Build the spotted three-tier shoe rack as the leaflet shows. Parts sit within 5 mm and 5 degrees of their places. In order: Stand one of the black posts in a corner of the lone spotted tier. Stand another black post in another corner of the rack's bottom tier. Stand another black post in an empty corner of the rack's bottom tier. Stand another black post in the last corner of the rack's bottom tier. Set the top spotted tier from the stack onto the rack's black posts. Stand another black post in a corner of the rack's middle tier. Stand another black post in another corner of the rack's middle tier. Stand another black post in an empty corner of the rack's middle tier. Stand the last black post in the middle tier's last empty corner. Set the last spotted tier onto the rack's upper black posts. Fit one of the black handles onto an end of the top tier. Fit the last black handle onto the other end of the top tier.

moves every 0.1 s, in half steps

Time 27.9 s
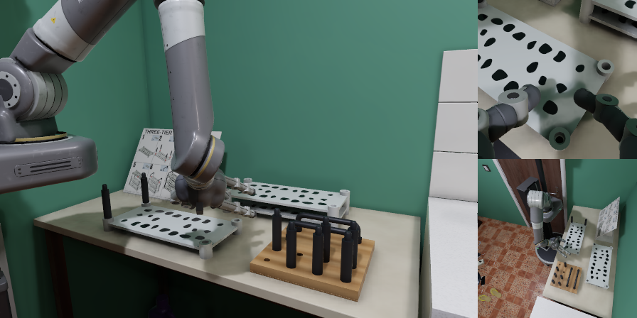C511 R477570446496561579600504502035t500470675i530624657m500528678r470624657e463432411

R530484445499536497500
R533484444499536497500
R537484443499536496500
R542486443499536496500
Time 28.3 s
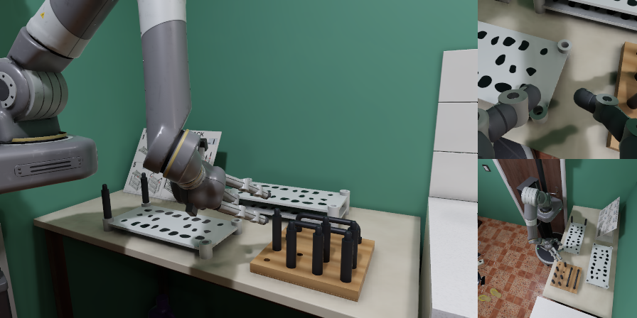C511 R485566433519561577597502475035t500470675i530624657m500528678r470624657e458429404

R547488445499536497500
R554490445499536497500
R562494446501538498500
R570500447501538498500e510510501
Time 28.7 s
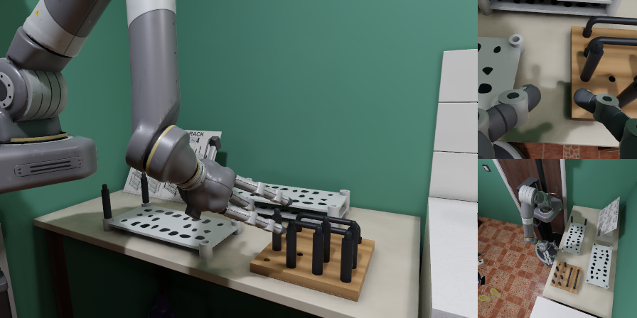C511 R496564422538561569588500452035t500470675i530624657m500528678r470624657e456428401

R578508449501536498500
R585514458501532498500
R579518469501528498500
R557518484500520500500
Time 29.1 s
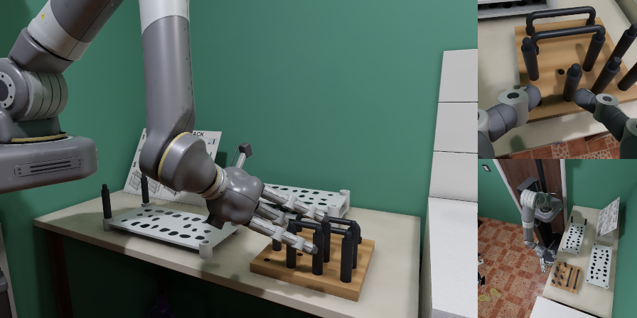C511 R516567410557560557571500429035t500470675i530624657m500528678r470624657e461433403

R533516497500510500500
R515508501
R504502501
hold
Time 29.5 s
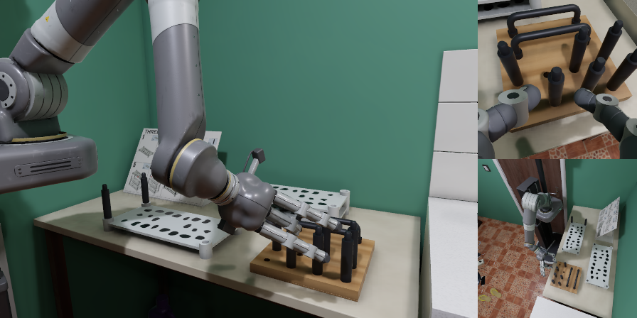C511 R520569409559560554567501426035t500470675i530624657m500528678r470624657e464435403

hold
hold
R506508506
R514520515498500499500
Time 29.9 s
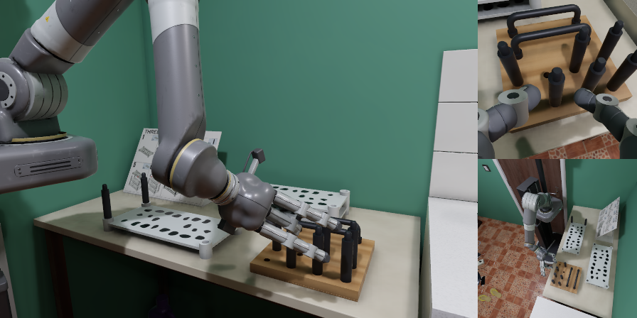C511 R521569410559560554568500426035t500470675i530624657m500528678r470624657e464436404

R524530523
R528534527t500503500m500497500
R524530521t500511500m500489500
R516522514t500501500m500498500
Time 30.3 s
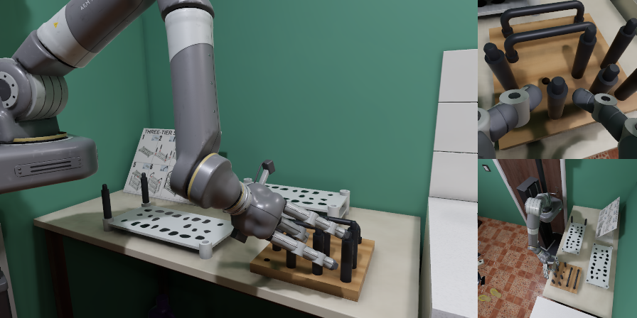C511 R526576415559560554568500426028t500473676i530624657m500525678r470624657e469442406

R508510507t500508498i500496504m500489497r500496503
R501502503t500504500i500501500m500496500r500501500
Rt500503501m500497501
Rt500503499i500499500m500494498r500501500
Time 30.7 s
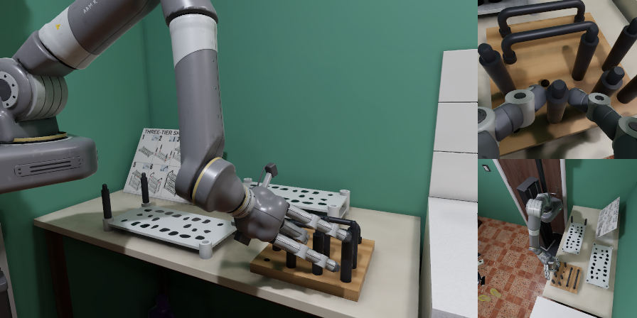C511 R527578416559560554568500426020t500477676i530624657m500520678r470624658e470443407

Rt500511495i500496504m500482492r500494505
Rt500517492i500493506m500473487r500493506
R500498500t500516493i500493506m500476489r500492506
R500490500t500516493i500492506m500474488r500492506
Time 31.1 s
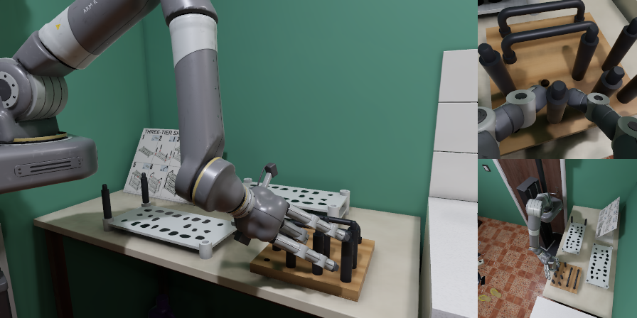C511 R527578416559560554567500426016t500478675i530618663m500518677r470619662e470443407

R500480500t500516493i500493505r500492506
R500470500i500494504r500492505
R497464501i500494504m500473487r500492505
R486462510500498500500i500495503r500492505
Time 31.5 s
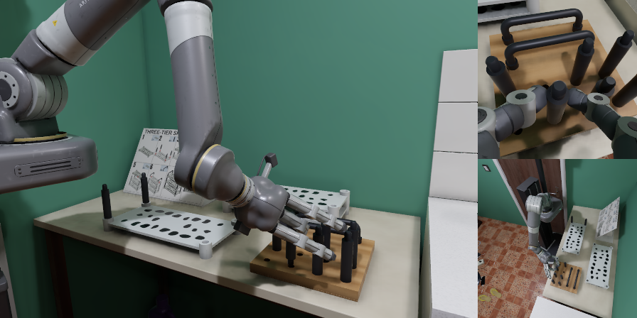C511 R527572416559560554567499426016t500479674i530608670m500518676r470607670e467438408

R474464520500496500500i500496503r500492505
R452466538500492500500i500497502r500492504
R437464556500488500500
R435464568500484500500i500502499r500496502
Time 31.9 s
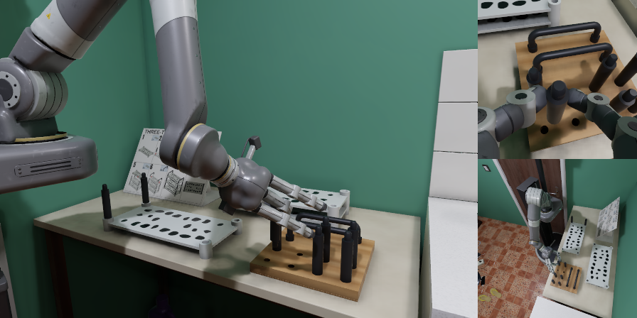C511 R517563424556560557571499430016t500479674i530604673m500518676r470598675e459429412

R441466576500482500500i500501499r500497501
R453470585502480501500
R461474590502478501500
R470484595500478500500i500498501
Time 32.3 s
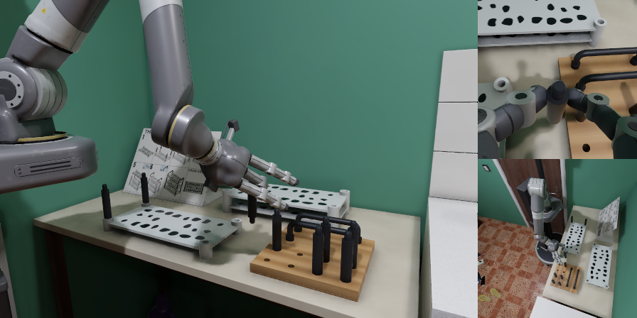C511 R507557440549560563579499439016t500479674i530605672m500518676r470595676e451421419

R475496599500480500500i500497502
R475510599502480501500
R475522593502480501500
R477530577500484500500
